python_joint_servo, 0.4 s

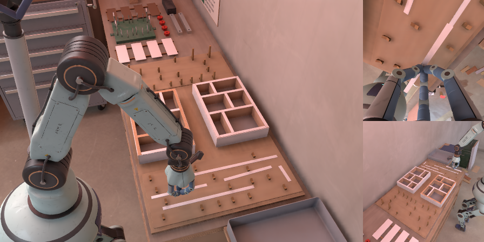R joints 12 13 128 8 32 71, 348 -66 89, 0 4 -100, 0 -100 -4, 1, tips 0 -9 148, 6 5 146, -7 5 146. Torso joints 274. Base. Camera 197 -683 1079, 17 67 -72, 97 -25 0
arm.servo_j([0.211, 0.230, 2.230, 0.138, 0.557, 1.241])
arm.gripper.move(0.001)
arm.move_thumb(0.000, -0.009, 0.148)
arm.move_index(0.006, 0.005, 0.146)
arm.move_middle(-0.007, 0.005, 0.146)
torso.move(0.274)
base.move(0.000, 0.000, 0.000)

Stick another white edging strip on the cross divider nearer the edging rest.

arm.servo_j([-0.072, 0.165, 2.239, 0.041, 0.596, 1.612])
arm.gripper.move(0.000)
arm.move_thumb(0.000, -0.002, 0.144)
arm.move_index(0.000, 0.001, 0.142)
arm.move_middle(-0.001, 0.001, 0.142)
